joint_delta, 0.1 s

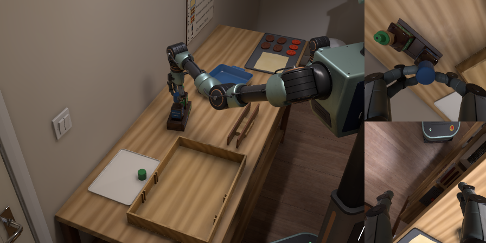R joints 26 -7 90 -7 -115 -90, 535 -195 121, 0 0 -100, 0 100 0, 126, tips 0 -75 146, 12 74 147, -12 74 147. L joints 49 24 53 16 -102 -10, 618 462 163, 2 1 -100, -100 -9 -3, 26, tips 0 24 129, 12 -20 130, -12 -19 130. Torso joints 832. Base. Camera -805 935 1229, 73 -26 -63, -33 -94 0

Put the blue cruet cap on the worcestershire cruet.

R501500499500500500500 L507500481505503211485t500485494i500514493m500513494 B500500500
